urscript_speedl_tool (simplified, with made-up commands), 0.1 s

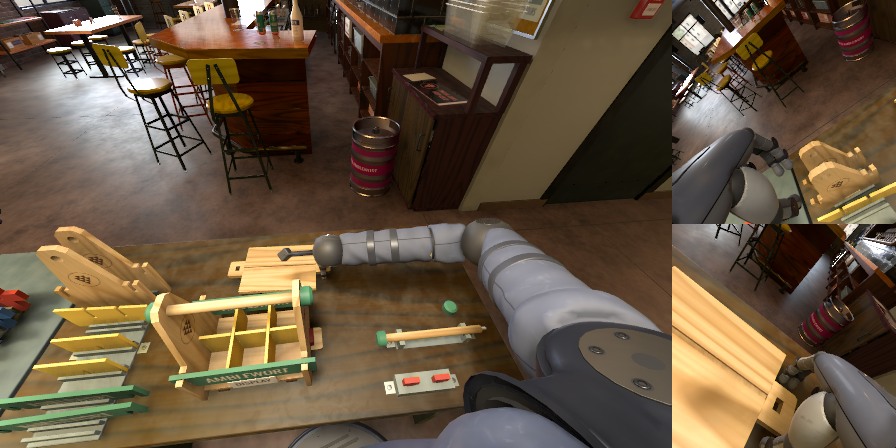R -38 626 442, 0 100 0, -9 0 100, 67, tips 15 6 125, 23 87 125, 6 87 126, -10 40 65, -21 38 58. L -583 292 275, 0 100 0, 12 0 -99, 30, tips 15 -25 124, 24 -70 125, 7 -69 125, -10 -40 66, -22 -39 60. Base. Camera 658, 0 72 70, 100 0 0

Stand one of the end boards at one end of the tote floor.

right: speedl(in_tool([0.001, 0.001, -0.019, 0.00, 0.00, 0.00]), a=5)
right: rq_move(64)
right: set_thumb([0.001, -0.041, 0.000])
right: set_index([0.001, 0.039, 0.000])
right: set_middle([0.000, 0.048, 0.000])
right: set_ring([0.000, 0.000, 0.000])
right: set_little([-0.001, 0.015, 0.014])
left: speedl(in_tool([0.009, -0.010, 0.012, 0.00, 0.00, 0.00]), a=5)
left: rq_move(176)
left: set_thumb([0.000, 0.000, 0.000])
left: set_index([0.000, 0.000, 0.000])
left: set_middle([0.000, 0.000, 0.000])
left: set_ring([0.000, 0.000, 0.000])
left: set_little([0.000, 0.000, 0.000])
set_base([0.000, 0.000, 0.00])
